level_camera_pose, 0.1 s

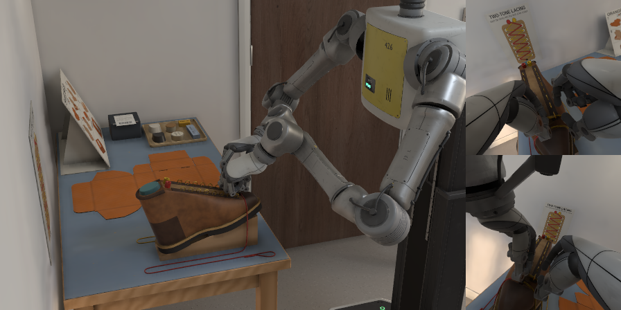R -11 760 1498, -27 84 -48, -87 -43 -26, 3, tips 17 36 122, 18 65 124, 7 47 80, -10 43 71. L -8 778 1459, -10 95 30, 96 1 29, 0, tips 18 -43 122, 20 -58 124, 7 -48 71, -10 -45 63. Base. Camera 935, -1 41 91, 100 2 0
R497690624473584452413457474003t500500500i500500500m500500500r500500500 L498694615490595530596501529000t500500500i500500500m500500500r500500500 B500500500

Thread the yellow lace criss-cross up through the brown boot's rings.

R498689623474582449412458479004i500499500r500500499 L499694613497597526596495528000t500496498i500503498
